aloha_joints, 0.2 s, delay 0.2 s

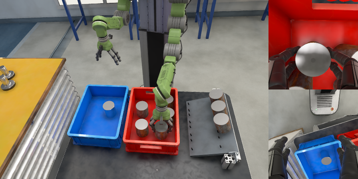R joints -4 -59 92 85 106 164 20, 344 -180 1007, 0 0 -100, 0 100 0, 126, tips 18 -74 147, 18 74 147, -18 74 147, -18 -74 147. L joints 7 14 26 53 148 97 -110, 608 267 814, 20 6 -98, 28 -96 0, 60, tips 18 38 146, 18 -38 147, -18 -38 146, -18 38 146. Torso joints 769. Base. Camera 1189 454 1798, -60 -34 -73, -40 91 -10
[0.114, 0.237, 0.446, 0.932, 2.591, 1.690, -1.911, 0.48, 0.018, 0.038, 0.146, 0.018, -0.038, 0.147, -0.018, -0.038, 0.146, -0.018, 0.038, 0.146, -0.064, -1.037, 1.610, 1.487, 1.850, 2.857, 0.343, 1.00, 0.018, -0.074, 0.147, 0.018, 0.074, 0.147, -0.018, 0.074, 0.147, -0.018, -0.074, 0.147, 0.769, 0.000, 0.000, 0.000]

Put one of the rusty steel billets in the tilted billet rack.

[0.112, 0.219, 0.477, 0.954, 2.572, 1.734, -1.929, 0.35, 0.018, 0.001, 0.134, 0.018, 0.014, 0.124, -0.018, 0.014, 0.124, -0.018, -0.013, 0.125, -0.063, -1.042, 1.609, 1.494, 1.850, 2.857, 0.342, 1.00, 0.018, -0.074, 0.147, 0.018, 0.074, 0.147, -0.018, 0.074, 0.147, -0.018, -0.074, 0.147, 0.769, 0.000, 0.000, 0.000]
